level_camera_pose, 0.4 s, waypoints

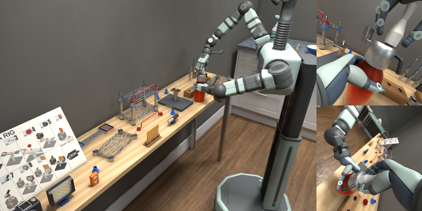R 306 688 1722, 0 100 1, -65 0 -76, 38, tips 13 14 105, 18 65 106, 3 64 105, -10 65 103. L 299 795 1732, 4 27 96, 100 1 -4, 68, tips 14 2 105, 18 -80 106, 3 -79 107, -10 -81 103. Base. Camera 914, 0 49 87, 100 -1 0
R577672681500600501435500424038t500500500i500500500m500500500r500500500 L575699683504527596600501496068t500500500i500500500m500500500r500500500 B500500500

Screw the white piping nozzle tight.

R577672681501600501518501402039 L574699683504527596600501496054t499465499i499513501m501515499r500510501
